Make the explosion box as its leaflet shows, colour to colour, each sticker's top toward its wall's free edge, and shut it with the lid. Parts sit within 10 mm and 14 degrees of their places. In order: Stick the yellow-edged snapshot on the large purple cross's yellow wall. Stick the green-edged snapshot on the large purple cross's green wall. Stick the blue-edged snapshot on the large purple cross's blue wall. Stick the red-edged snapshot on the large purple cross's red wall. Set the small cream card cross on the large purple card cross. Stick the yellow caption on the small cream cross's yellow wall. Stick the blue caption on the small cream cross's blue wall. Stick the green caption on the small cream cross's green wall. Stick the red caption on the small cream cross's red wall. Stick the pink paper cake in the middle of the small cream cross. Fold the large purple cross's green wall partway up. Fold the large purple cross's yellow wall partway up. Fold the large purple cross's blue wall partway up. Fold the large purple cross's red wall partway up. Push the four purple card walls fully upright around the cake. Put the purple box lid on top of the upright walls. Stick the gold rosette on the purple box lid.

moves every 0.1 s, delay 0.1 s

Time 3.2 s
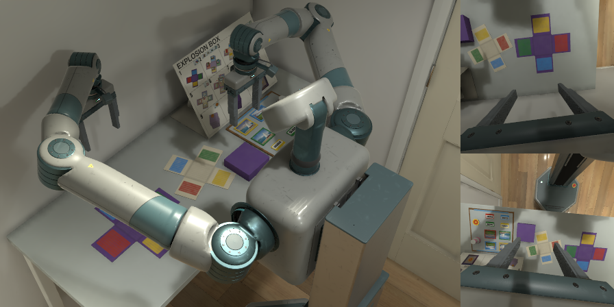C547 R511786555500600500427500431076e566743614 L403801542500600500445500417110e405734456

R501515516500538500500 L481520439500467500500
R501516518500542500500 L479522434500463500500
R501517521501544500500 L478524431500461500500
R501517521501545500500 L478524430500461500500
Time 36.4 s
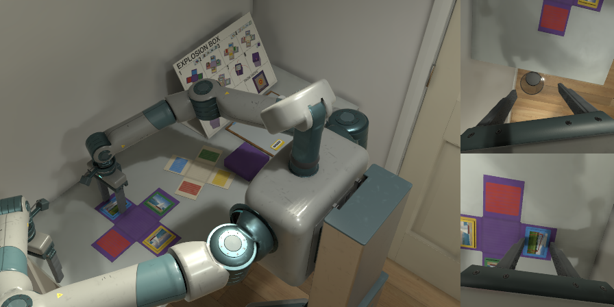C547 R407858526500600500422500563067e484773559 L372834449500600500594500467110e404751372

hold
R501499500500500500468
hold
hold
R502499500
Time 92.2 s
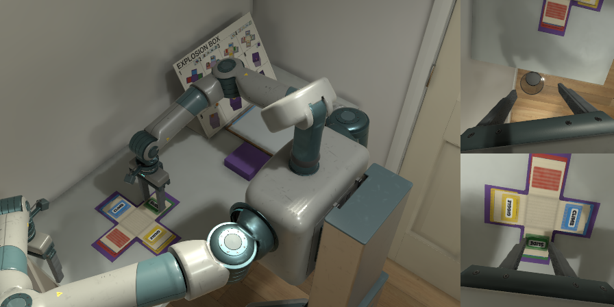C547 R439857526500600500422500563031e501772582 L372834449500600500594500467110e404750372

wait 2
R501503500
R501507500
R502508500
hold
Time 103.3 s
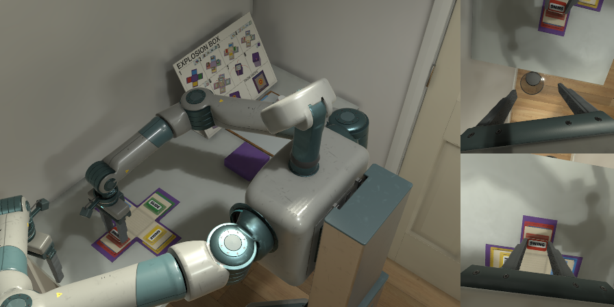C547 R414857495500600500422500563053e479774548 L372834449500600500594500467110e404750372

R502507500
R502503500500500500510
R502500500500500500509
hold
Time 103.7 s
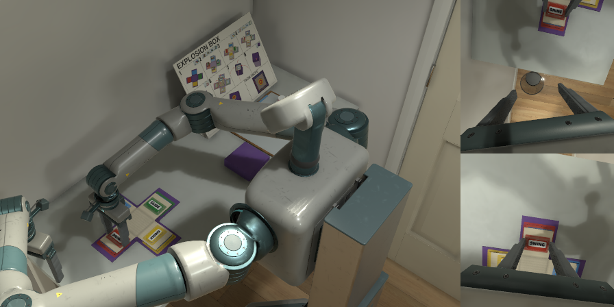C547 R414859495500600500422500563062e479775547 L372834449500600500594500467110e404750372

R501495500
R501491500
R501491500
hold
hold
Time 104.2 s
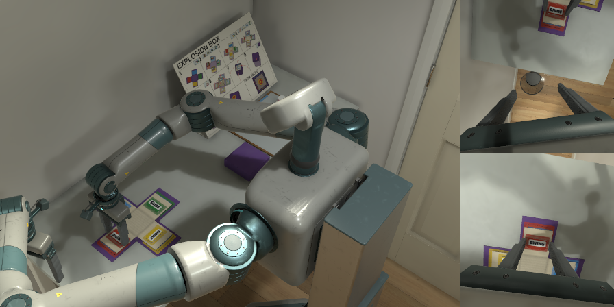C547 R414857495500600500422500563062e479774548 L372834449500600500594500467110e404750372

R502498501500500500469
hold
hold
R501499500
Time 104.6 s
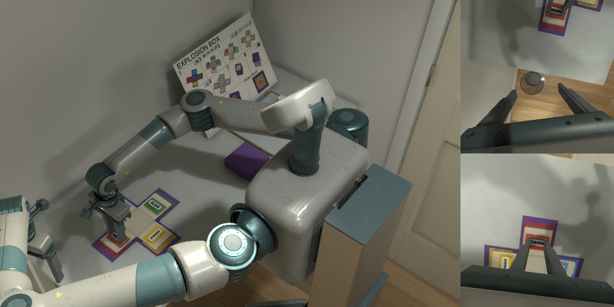C547 R414857495500600500422500563031e479774548 L372834449500600500594500467110e404750372

R501500500
R501504500
R502508500
R502507500
hold
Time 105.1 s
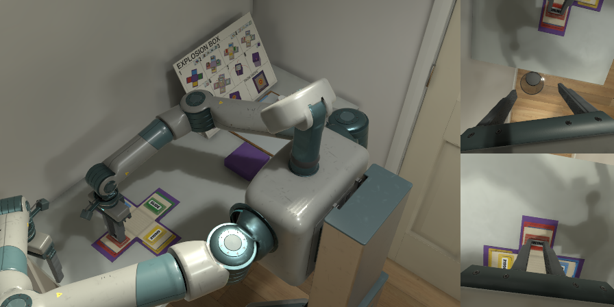C547 R414859495500600500422500563031e479775547 L372834449500600500594500467110e404750372

hold
hold
R502493500
R503483502500500500535
R510474510
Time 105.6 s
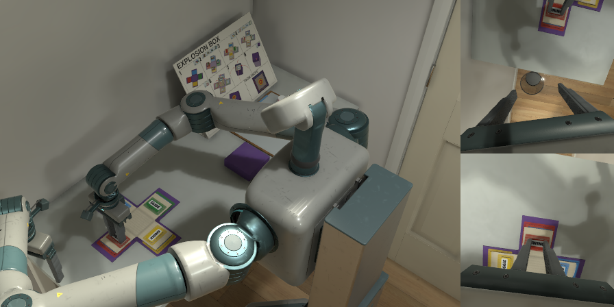C547 R414857495500600500422500563049e479774548 L372834449500600500594499467110e404751372

R519471521
R531478534
R540487545
R547494553
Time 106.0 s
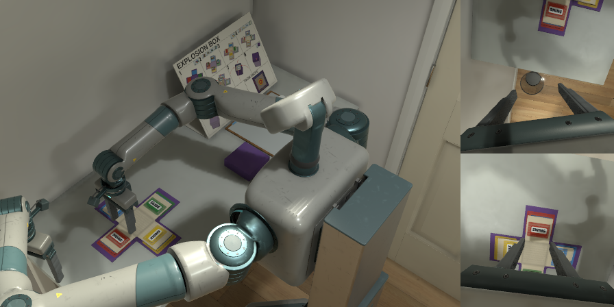C547 R424849507500600500422499563066e485769561 L372834449500600500594500467110e404750372

R551497557
R554498559
R555498560e550493557
R555497560
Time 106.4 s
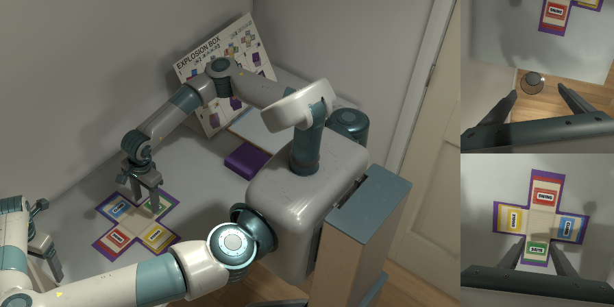C547 R439849524499600500422499563066e501767582 L372834449500600500594499467110e404750372

R554497561
R554498561
R554498561
R554498560
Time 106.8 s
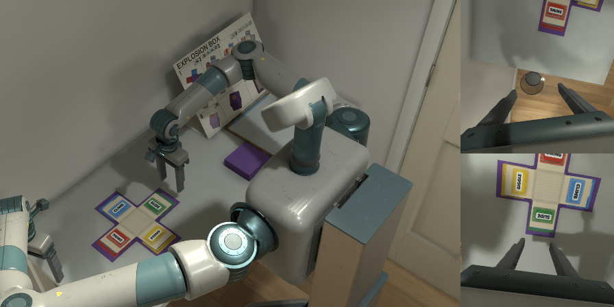C547 R457848545499600500422499563066e521765599 L372834449500600500594500467110e404750372

R554497560e568494535
R554497559e570492531
R554497559e571492526
R554497559e571493521
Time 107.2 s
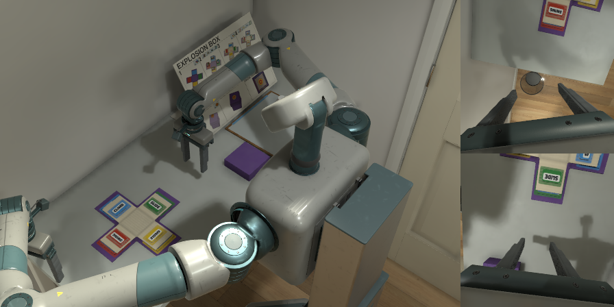C547 R477847568499600500422500563066e546763610 L372834449500600500594499467110e404751372

R554498560
R554498560
R554497560
R554497560
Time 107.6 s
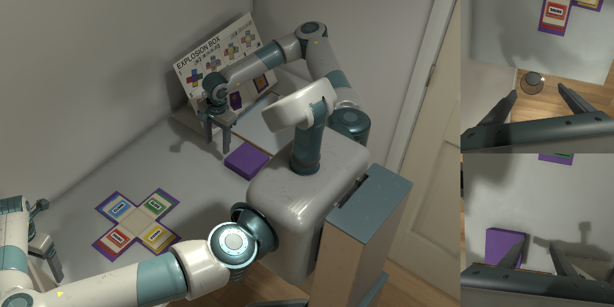C547 R493846585500600500422500563066e571761615 L372834449500600500594500467110e404751372

R553497560e565496499
R553497559e561496496
R553497559e559496493
R554498559e555498491
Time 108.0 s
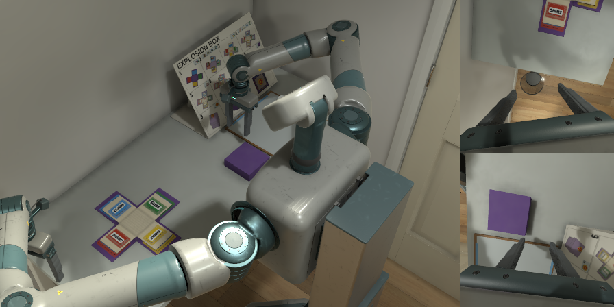C547 R511846606500600500422500563066e594760614 L372834449500600500594500467110e404750372

R553497560e549497490
R553498560
R553497559
R553497559
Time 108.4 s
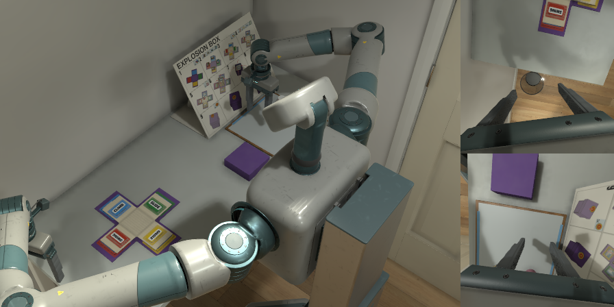C547 R529845626500600500422500563066e611759610 L372834449500600500594500467110e404750372

R551497557
R545498550
R537499541
R525503527
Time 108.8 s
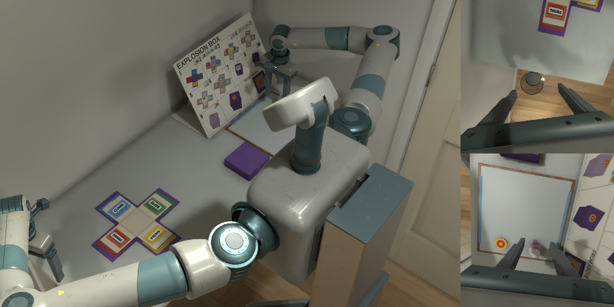C547 R545845644500600499422500563066e620760607 L372834449500600500594500467110e404750372

R515507516
hold
R503504502
hold
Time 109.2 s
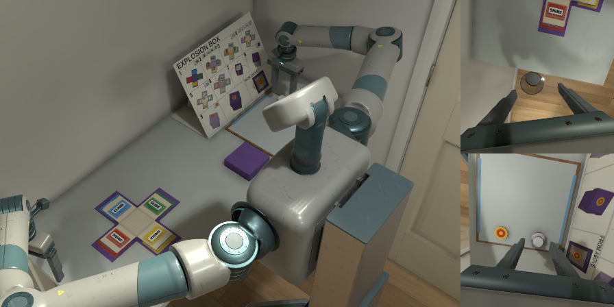C547 R549847648500600500422500563066e621760607 L372834449500600499594500467110e404750372

hold
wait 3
R500499498
R499499498
hold
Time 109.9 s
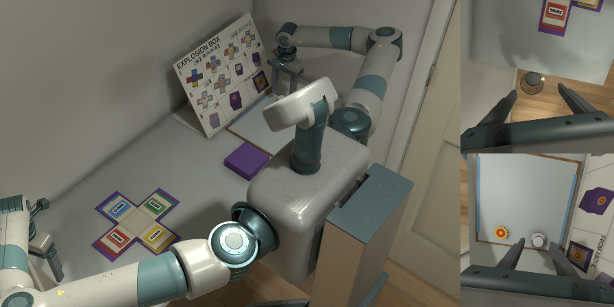C547 R549847648500600500422500563066e621760607 L372834449500600500594500467110e404750372

hold
hold
R500506499
R499514499
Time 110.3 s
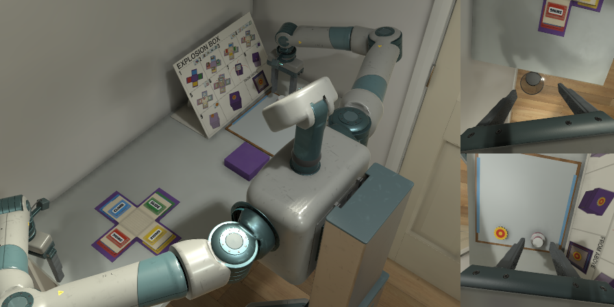C547 R548847648500600500422500563066e620760607 L372834449500600500594500467110e404750372

R498522500
R497525500500500501500e489502505
R498523500e490502504
R499516500e494502502
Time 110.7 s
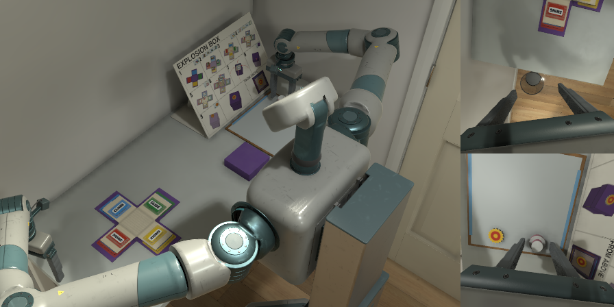C547 R547856648500600500422500563066e618762608 L372834449500600499594500467110e404750372

R501508499
R501503499500500500470
hold
hold
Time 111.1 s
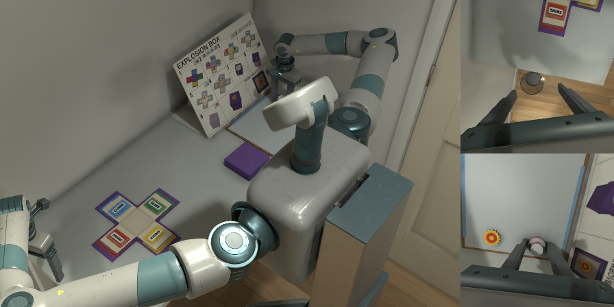C547 R548858648500600500422500563042e617762608 L372834449500600500594500467110e404750372

hold
R500497500
R500489499500500500493
R498479497
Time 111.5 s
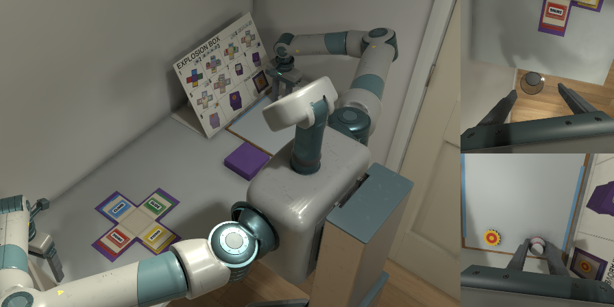C547 R547856648500600500422500563042e617762608 L372834449500600499594500467110e404750372

R491473488
R482473476
R469481462
R459489452
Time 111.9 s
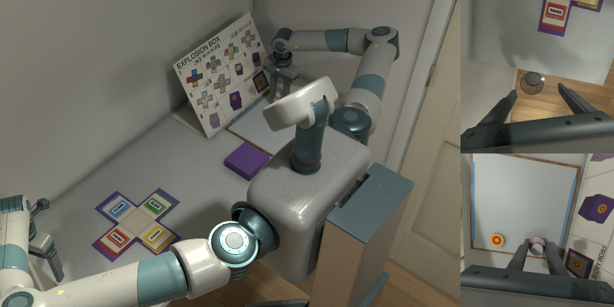C547 R542849642500600500422500563041e617760608 L372834449500600499594500467110e404750372

R452496444e470498511
R448499439
R447499437
R446499436
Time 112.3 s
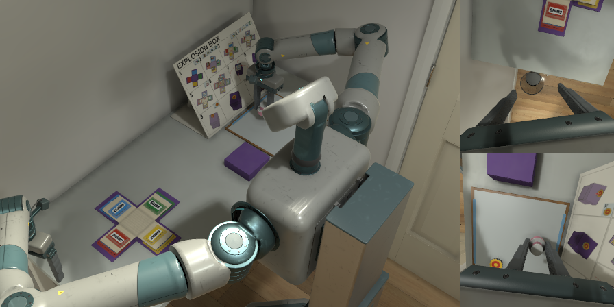C547 R525848623500600500422500563041e606760612 L372834449500600499594500467110e404750372

R447499437e445502511
R447499437e442500510
R447499437
R447499437
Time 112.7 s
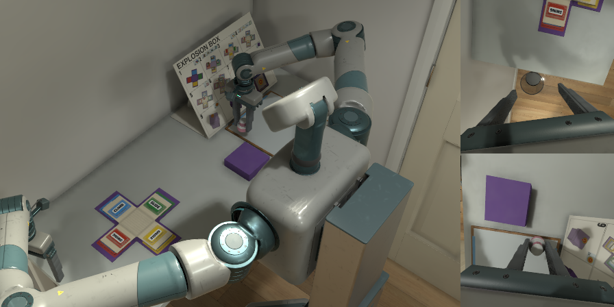C547 R506848602500600500423500563041e588761615 L372834449500600499594500467110e404751372

R447498437
R447499437
R446499437e423504491
R446500437e422505486
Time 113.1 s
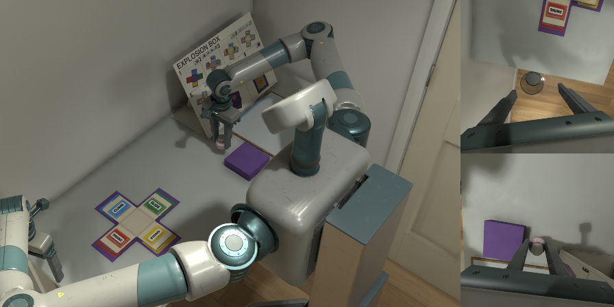C547 R487848580501600500422500563041e563762614 L372834449500600500594500467110e404751372

R446499437e424504482
R447500437e425506477
R447499438e425506471
R448499438e428506467
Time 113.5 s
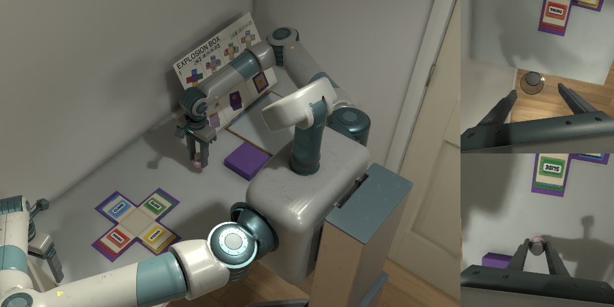C547 R466848557501600500423501563041e536763607 L372834449500600500594500467110e404751372

R447499438e430507462
R447499438e433506458
R447499438e435506453
R447499438e438505449
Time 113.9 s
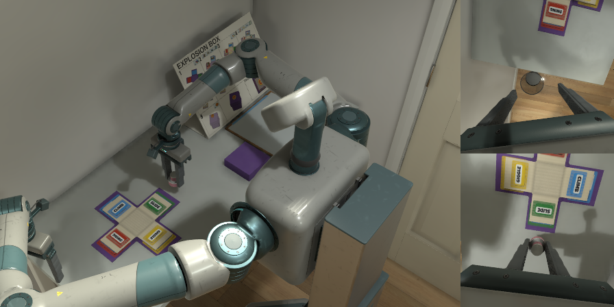C547 R450848538501600500422501563041e513765593 L372834449500600500594500467110e404750372

R448499438
R450499440
R456500448
R465503458
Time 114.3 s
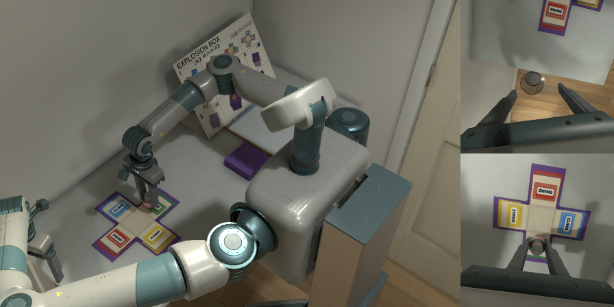C547 R432848518501600500422501563041e494767575 L372834449500600500594500467110e404750372

R477509473
R488514485
R495512495
R499507499
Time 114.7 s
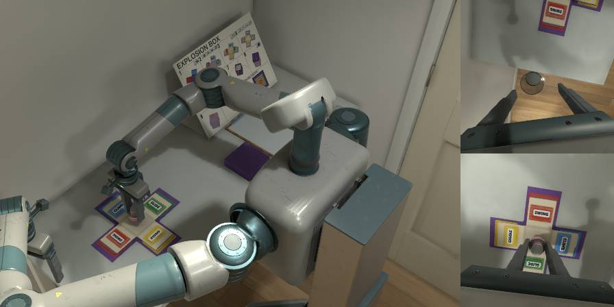C547 R426852510500600500423501563041e488770567 L372834449500600500594500467110e404750372

hold
hold
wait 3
R502498501
R503498501
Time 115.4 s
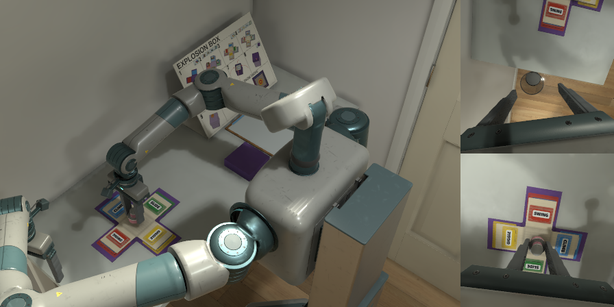C547 R426853510500600500422500563041e488770566 L372834449500600500594500467110e404750372

hold
hold
hold
R502507501
R502515501
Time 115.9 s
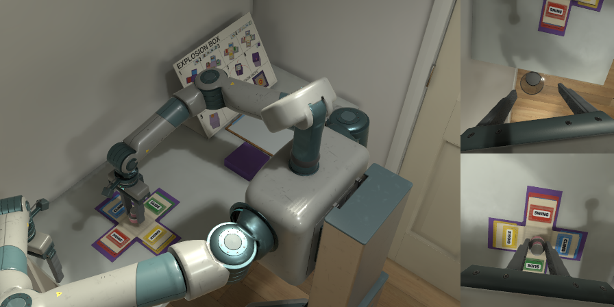C547 R426853511500600500422500563041e489770567 L372834449500600500594500467110e404750372

R502519501
R501516500501500501500
R501509500
L502498501500499500460
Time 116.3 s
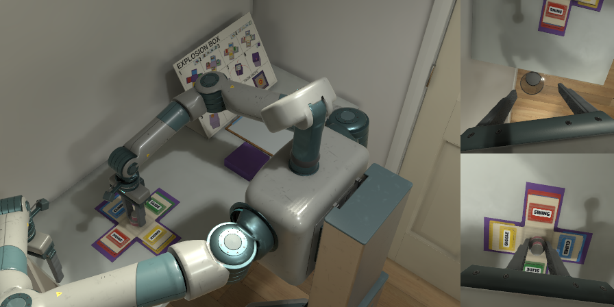C547 R426859511500600500422500563041e489773566 L372834449500600500594500467110e404750372

L506499506500495499460
R502503500500500500525 L511499513500488498460
L520500524500478495460
R502501500 L528499534499468493460
